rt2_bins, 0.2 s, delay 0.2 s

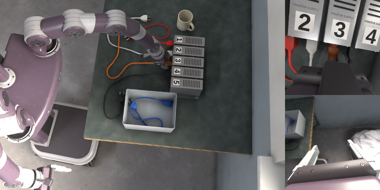R 299 -365 306, 68 7 -73, 17 -98 7, 94. L 600 335 45, 36 3 -93, 10 -100 0, 29. Base. Camera 608 -396 1675, -6 31 -95, 98 19 0

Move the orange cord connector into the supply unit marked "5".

0 129 128 128 128 128 128 0 126 124 146 128 128 128 255 128 128 128
